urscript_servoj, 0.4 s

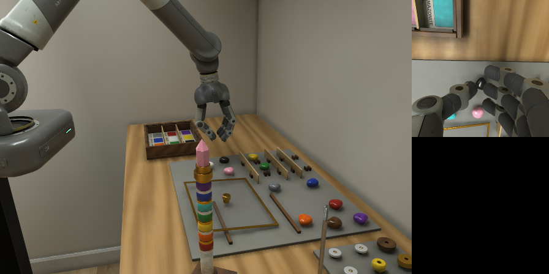R joints -38 37 -5 99 -11 45 9, 561 320 105, 11 2 -99, 97 21 11, 8, tips 0 -17 176, 30 15 178, 0 15 178, -30 15 178. Torso joints 743. Base. Camera 555 -752 486, -3 94 -35, 100 2 -3
servoj([-0.6606, 0.6468, -0.0937, 1.7247, -0.1863, 0.7824, 0.1603])
rq_move(241)
set_thumb([0.000, -0.017, 0.176])
set_index([0.030, 0.015, 0.178])
set_middle([0.000, 0.015, 0.178])
set_ring([-0.030, 0.015, 0.178])
set_torso([0.743])
set_base([0.000, 0.000, 0.0000])

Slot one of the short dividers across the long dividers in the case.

servoj([-0.4958, 0.7239, -0.0797, 1.5917, -0.1828, 0.8316, -0.0063])
set_thumb([0.000, -0.016, 0.176])
set_middle([0.000, 0.014, 0.178])
set_ring([-0.030, 0.014, 0.178])
set_base([0.000, 0.000, 0.0003])
